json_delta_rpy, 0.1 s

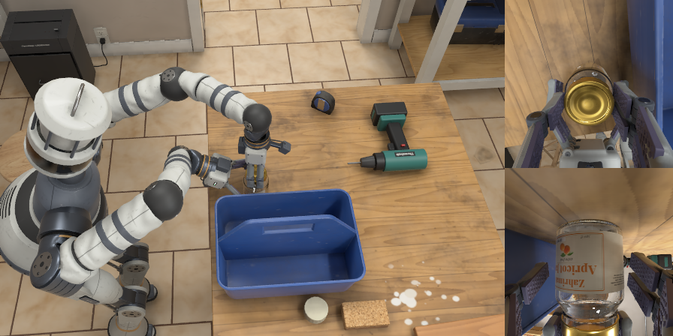R 509 60 50, 90 -17 -41, 19 98 0, 96. L 509 61 110, 0 0 -100, -19 -98 0, 59. Camera 446 -672 1229, 4 56 -83, 100 -7 0

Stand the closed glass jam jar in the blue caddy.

{"right": {"position": {"x": -3.5, "y": 1.0, "z": 0.6}}, "left": {"position": {"x": -0.2, "y": -0.3, "z": 3.4}, "grip": 0.38}}
